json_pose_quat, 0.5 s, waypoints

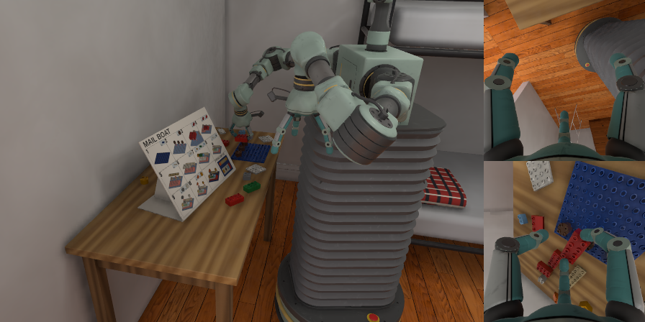R 423 -418 89, -12 -49 -87, 40 77 -49, 61, tips 0 -36 146, 32 18 146, -36 21 148. L 300 286 343, 0 0 -100, 0 -100 0, 142, tips 0 82 147, 71 -41 147, -71 -41 147. Base. Camera 483 1143 714, -3 -90 -44, -100 2 2
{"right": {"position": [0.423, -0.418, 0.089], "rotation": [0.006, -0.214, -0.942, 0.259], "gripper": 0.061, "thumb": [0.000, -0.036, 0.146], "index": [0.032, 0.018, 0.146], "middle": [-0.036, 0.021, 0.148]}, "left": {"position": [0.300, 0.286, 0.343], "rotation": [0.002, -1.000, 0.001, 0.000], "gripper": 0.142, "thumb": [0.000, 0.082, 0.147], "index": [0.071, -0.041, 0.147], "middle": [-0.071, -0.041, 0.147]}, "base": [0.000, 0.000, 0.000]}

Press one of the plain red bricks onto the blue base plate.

{"right": {"position": [0.492, -0.538, 0.080], "rotation": [0.008, -0.341, -0.902, 0.264], "gripper": 0.046, "thumb": [0.000, -0.037, 0.147], "index": [-0.007, 0.016, 0.131], "middle": [0.007, 0.011, 0.129]}}
